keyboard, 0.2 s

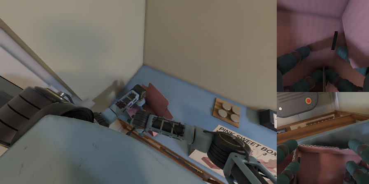R -9 668 160, -9 99 10, -71 -14 69, 70, tips 19 -43 129, 19 43 129, -19 43 129, -19 -43 129. L 6 759 344, 0 100 2, -69 -1 72, 37, tips 19 28 131, 19 -26 131, -19 -5 126, -19 9 128. Base. Head 30 58. Camera 777, 0 85 53, 100 0 0

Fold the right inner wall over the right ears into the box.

R> a9 f6 w7 q1 x1 L> d3 s4 q1 z2
